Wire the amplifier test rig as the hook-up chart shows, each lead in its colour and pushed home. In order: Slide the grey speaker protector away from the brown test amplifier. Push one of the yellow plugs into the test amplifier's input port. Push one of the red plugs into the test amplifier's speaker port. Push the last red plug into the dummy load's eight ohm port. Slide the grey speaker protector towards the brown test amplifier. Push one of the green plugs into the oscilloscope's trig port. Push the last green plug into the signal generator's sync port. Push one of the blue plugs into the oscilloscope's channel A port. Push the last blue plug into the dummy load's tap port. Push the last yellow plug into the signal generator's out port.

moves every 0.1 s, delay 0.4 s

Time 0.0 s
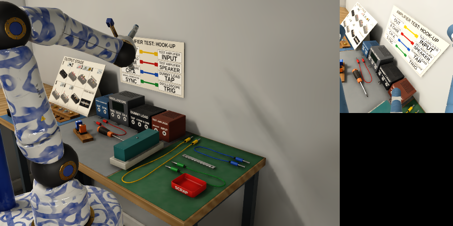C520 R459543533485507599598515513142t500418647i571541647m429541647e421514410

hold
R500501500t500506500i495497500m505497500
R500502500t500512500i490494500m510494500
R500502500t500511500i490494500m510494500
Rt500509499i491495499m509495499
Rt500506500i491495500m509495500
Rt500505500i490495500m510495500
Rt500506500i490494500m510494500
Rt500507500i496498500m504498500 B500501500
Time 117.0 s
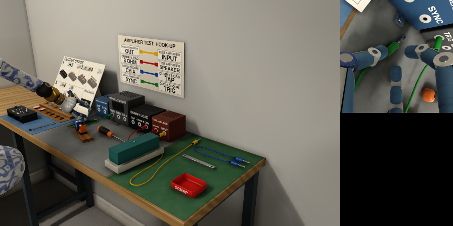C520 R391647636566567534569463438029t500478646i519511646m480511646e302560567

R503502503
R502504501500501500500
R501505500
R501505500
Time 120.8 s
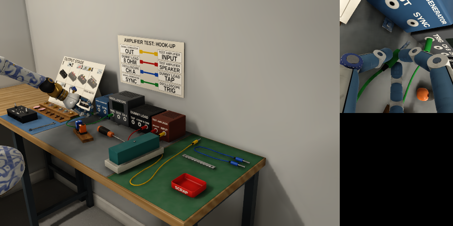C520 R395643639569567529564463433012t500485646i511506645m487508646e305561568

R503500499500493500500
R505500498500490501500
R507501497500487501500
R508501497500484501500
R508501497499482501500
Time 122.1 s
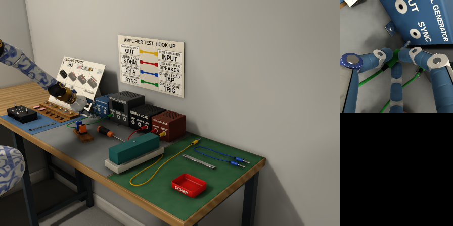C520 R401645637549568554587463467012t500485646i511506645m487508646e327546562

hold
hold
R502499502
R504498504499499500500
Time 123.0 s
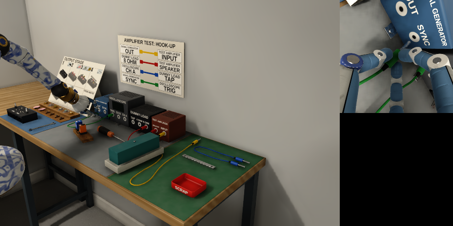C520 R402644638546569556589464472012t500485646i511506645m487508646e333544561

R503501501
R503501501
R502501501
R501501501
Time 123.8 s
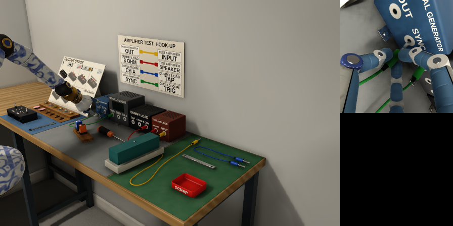C520 R405645641545569556589464473012t500485646i511506645m487508646e336546561

R502499502
R502499503
hold
R501499502
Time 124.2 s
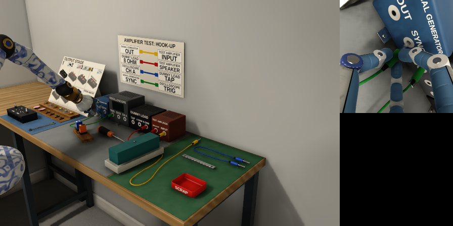C520 R405645641545569556589464473012t500485646i511506645m487508646e337546561

R502499502
hold
hold
hold
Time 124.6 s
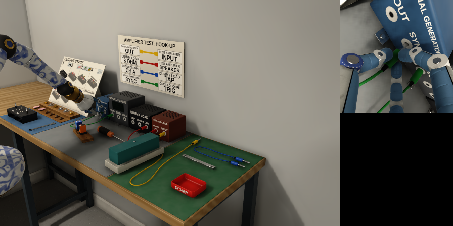C520 R406645642545569556589464473012t500485646i511506645m487508646e338546562

R500506500503501498500t500501499m501499499
R499510500505502496500t500501500m501500500
R497511498506502495500t500499500i501501500m499500500e466521517
R496509496506502495500t500498500i501501500m497500500
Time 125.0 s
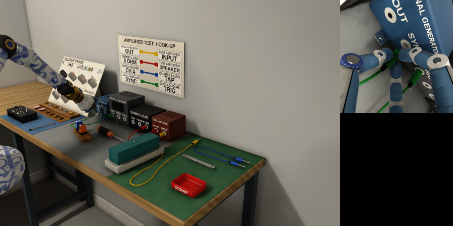C520 R407645643545569556589464473012t500485646i511506645m486507646e339547562

R496506496503502496500t500497500i500500499m497500500
R497503497501502498500t500502501i501500501m502498500
R498502497500502500500m504498500
Rt500504500i500499500
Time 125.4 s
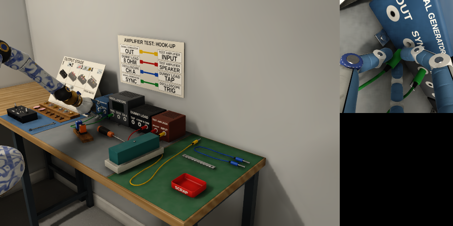C520 R406647642550562560587461468016t500485646i515508646m486509647e330551566

Rt500501499i497498498m501499499
Rt500503498i492496496m505497497
Ri491496496
Rt500503498i491495496
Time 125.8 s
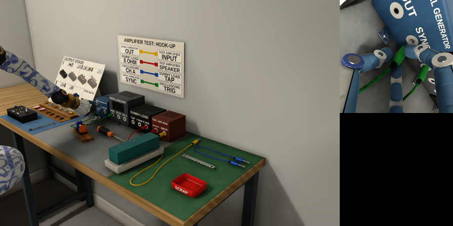C520 R405648641553560560585460465018t500486647i519511648m487507647e323555568

R500499500i491495496m505497497
R499498499t500503499
R499497499i492496497
R500497500
Rt500502499i496498499m502499499
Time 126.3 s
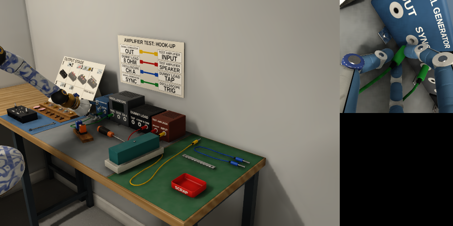C520 R405648641553560560585460465016t500487646i519510647m488507646e323555568

R500499500
Ri497499499
hold
hold
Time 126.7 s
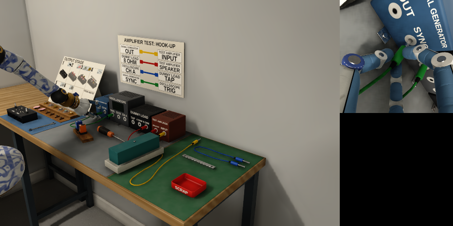C520 R405647641553560560585460465014t500487646i516509646m489506645e323554568

R501500500t500507497i491495496m509495495
R501500501t500514492i483490490m517490489
Rt500514492i482489489m518489488
R501501501t500514492i481488489m518489488
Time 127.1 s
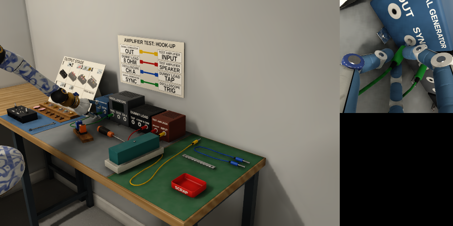C520 R405647641553560560585460465014t500487646i516509646m488506646e323554567

R503502503t500514492i480487488m518489488
R504502504t500515491i479487487m519489486
R506502506t500516491i479487487m521489486
R508502508t500517490i478486486m522489485
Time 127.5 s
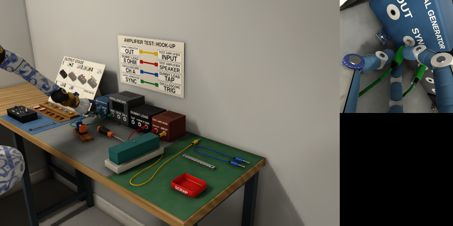C520 R405646641553559560585460465012t500489645i516509646m490506645e323554568

R509503510t500518489
R511503512i476486484m524489483
R510503510t500520488i475487484m526488482
R509503510i474486483m527488481
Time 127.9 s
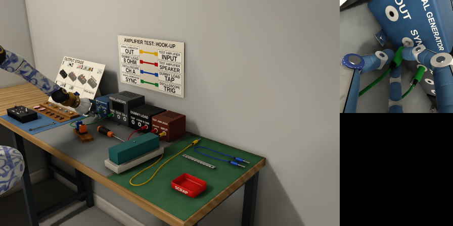C520 R405646642553559560584460465011t500488645i515508645m489504644e324555568

R510503511t500522487i474486483m528489480
R510503511t500522486i474485482m530489479
R509503509t500523486m532490478
Rt500523485i475483481m533490476
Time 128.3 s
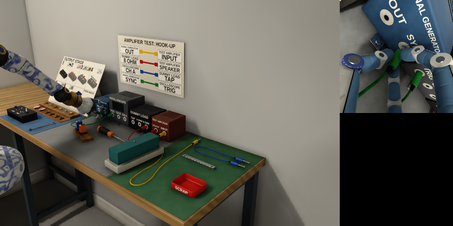C520 R408646644553559560584459465011t500487645i513507643m487502645e326556568

Rt500524485i474483481m534489476
Rt500525484i474483479m535489474
R504503504t500519489i479486486m527489482
R501503501t500507497i492495496m510497495
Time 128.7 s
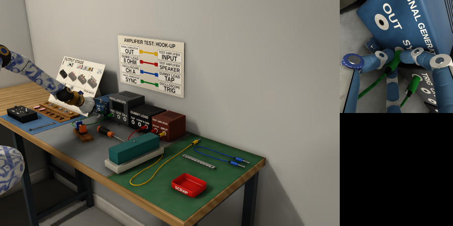C520 R409646646553559561584460465011t500488645i511508643m485500645e328556569

R498503497t500499500i501500500m500501500
R497502495t500499500i501500500m499501500
R496501494t500498500i501500500m499500500
R495499494i499500499
R495498495
R496497495
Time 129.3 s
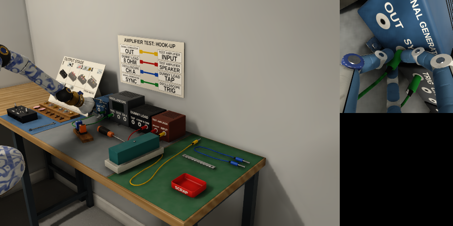C520 R409647646553559561585460465014t500486645i513509644m484502646e328556569

R496497495t500499500m499501500
R498500497t500497501i502500502m499504501
R499502499t500496501i503500503m499506501
R500502500i503500503m500506501
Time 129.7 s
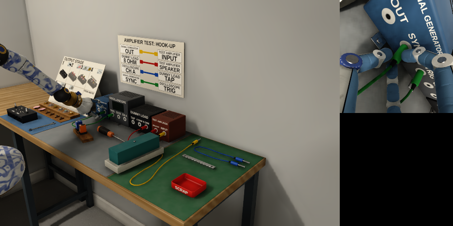C520 R407646643553560560585460465016t500485646i513509643m483501645e326555568

Rm500505500
Rt500503500i500499501m504501500
Rt500505500i497498500m505499500
hold
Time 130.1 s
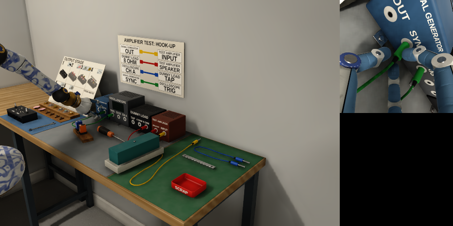C520 R406646642553560560585460465020t500482646i515510645m483506646e325554567

Rt500505500i496497500m504498500
Rt500505500i501500500m504498500
Rt500501499i497498498m503498498
Rt500503497i493496496m506497496
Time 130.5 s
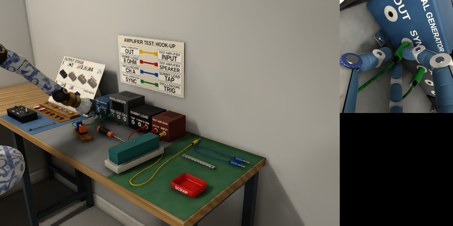C520 R406646642553560560585460465017t500485646i515509646m486508647e325554568

Rt500501498i494497497m503498497
Ri495498498m502499499
Rt500502500i495497498
Ri494497498m503498499
Rt500503499m504498498
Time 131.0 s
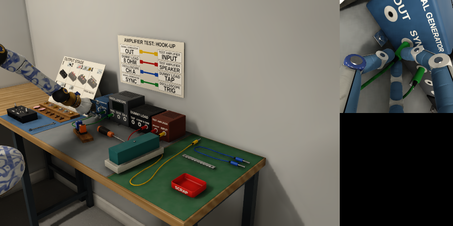C520 R406646642553560560585460465009t500489645i513508646m491505645e325554568

hold
Rt500504498i492496496m506497497
R500500500i492495496m506496497
R501499501
R502499502
R503499503t500504498
R505500505
R507500507
R508500508t500504499i495497498m506499498
R507501508
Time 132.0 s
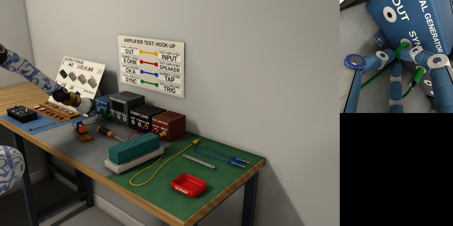C520 R406646642553560560585460465008t500489645i512507646m490504645e325554568

R506501508
hold
hold
R503500503t500503499i497498499m505500498
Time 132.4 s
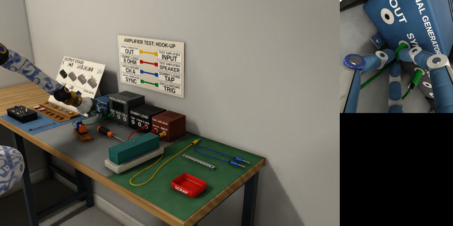C520 R407646643553560560585460465008t500488646i511506645m489503645e327554568

R500499500t500497500i502501500m500503500
R499499499t500491501i507504501m493506501
R498499499t500489501i508505501m491507501
R497498497i507504501m492506501
R496497495
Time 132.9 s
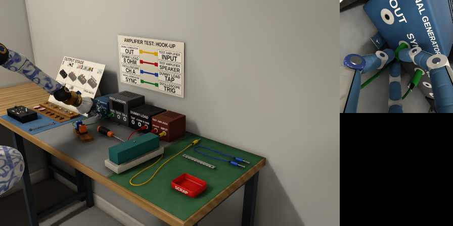C520 R407646643553560560585460466008t500488646i511506645m489504646e327554567

R496493494499500501500
R495488494498500502500
R494482491496501503500
R495477487495502504500
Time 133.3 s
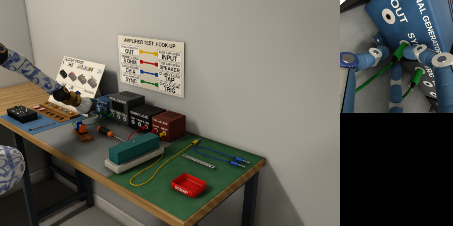C520 R406646643553560560585460465027t500478647i518510646m482510646e326553567

R499474482494504506500
R504474476493506507500
R511476468493509508500
R517478462493513508500
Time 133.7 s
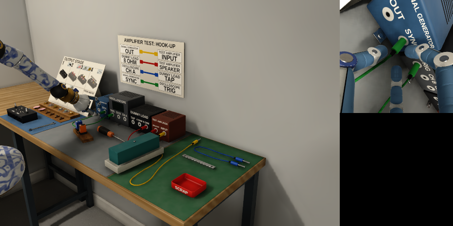C520 R404641640552563558585461466030t500477647i520511646m480512647e326547563

R523482456494516507500e514481475
R528487453496518506500e511486480
R532490451497519504500e509491485
R534491451497520503500e508494489
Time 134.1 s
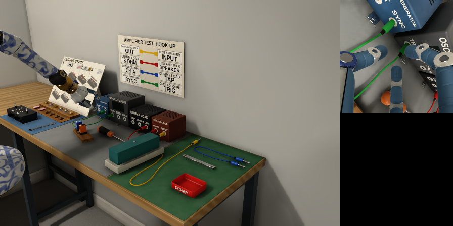C520 R404632631550571549586465463030t500477647i520511646m480512647e332534551

R536493453498520502500e508497494
R538495455499520502500e509500498
R537497457500519501500
R536498460500518500500
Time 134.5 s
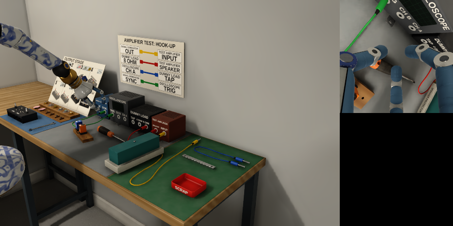C520 R417624609553579530577470443030t500477647i520511646m480512647e337528542

R530499466500515499500
R524499474500511499500
R517499482500508499500
R511499488499505499500
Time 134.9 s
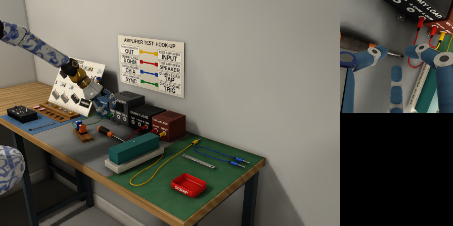C520 R432622589557581513558471424030t500477647i520511646m480512647e342527540

R504499495499503500500
R501500498500501500500
hold
R500500500
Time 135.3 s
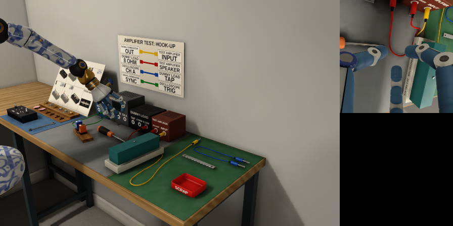C520 R443622577559581503543471415030t500477647i520511646m480512647e345529541

hold
hold
B501498500
B505492500
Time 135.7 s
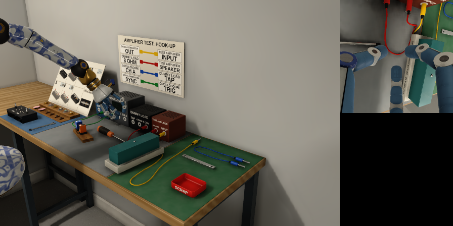C520 R444622575559581501541471414030t500477647i520511646m480512647e346529542

B511483500
B518474500
B523466500
B528460500
B531454500
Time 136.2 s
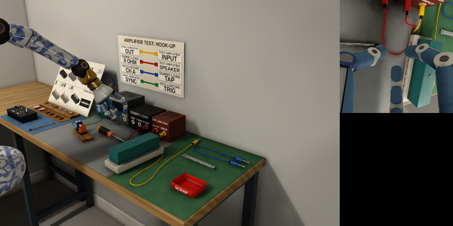C520 R446621574559580501541471414030t500477647i520511646m480512647e347529541

B534449500
B537445501
B538444501
B538444500
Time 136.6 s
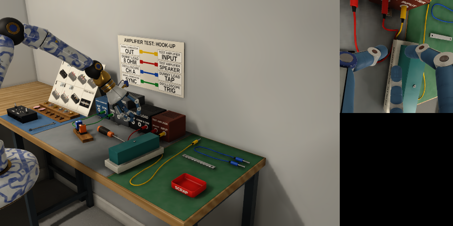C520 R464621567559581501541471414030t500477647i520511646m480512647e362529535

B537445500
B535448500
B533451500
B529457500
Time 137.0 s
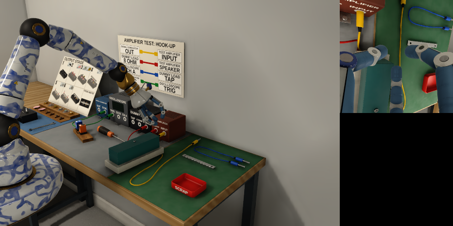C520 R490622557559581501542471414030t500477647i520511646m480512647e388529524

B525463500
B520471500
B514479500
B508488500
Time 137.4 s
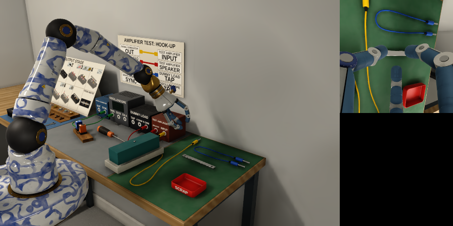C520 R512622547559581501542471414030t500477647i520511646m480512647e413529513

hold
hold
hold
hold
